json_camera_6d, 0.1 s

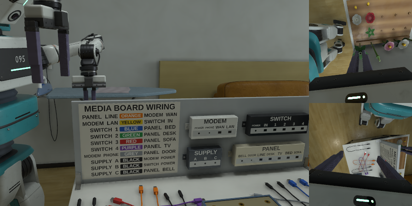R -269 -75 667, -2 97 23, 13 -23 97, 128. L -259 56 1021, 2 100 9, 98 -3 21, 13. Base. Camera 538, 2 -97 -23
{"right": {"position": [-0.269, -0.075, 0.667], "rotation": [-0.992, -0.046, 0.119, 0.127, -0.225, 0.966], "gripper": 0.128}, "left": {"position": [-0.259, 0.056, 1.021], "rotation": [-0.207, -0.080, 0.975, 0.978, -0.035, 0.205], "gripper": 0.013}, "base": [0.000, 0.000, 0.000]}

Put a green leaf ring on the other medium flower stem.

{"right": {"position": [-0.270, -0.075, 0.667], "rotation": [-0.992, -0.046, 0.119, 0.126, -0.226, 0.966], "gripper": 0.128}, "left": {"position": [-0.273, 0.051, 0.991], "rotation": [-0.186, -0.079, 0.979, 0.982, -0.026, 0.185], "gripper": 0.013}, "base": [0.000, 0.000, 0.000]}
